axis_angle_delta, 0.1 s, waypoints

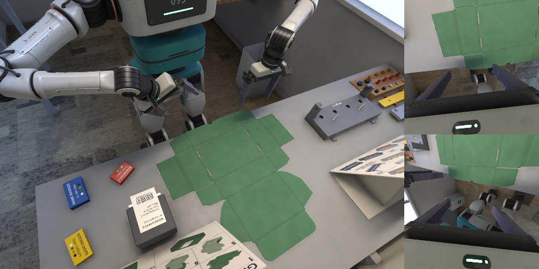R 301 -77 162, -17 61 -78, -14 -80 -59, 128. L 365 224 106, 0 -10 -100, -1 -100 9, 128. Base. Camera 777 -290 749, -46 31 -83, 49 87 6

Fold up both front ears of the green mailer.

right position: 2.3 -2.9 -3.8; rotation: -0.93 -0.30 0.21 16.8
left position: 0.0 0.0 0.0; rotation: -0.61 0.73 -0.31 0.7
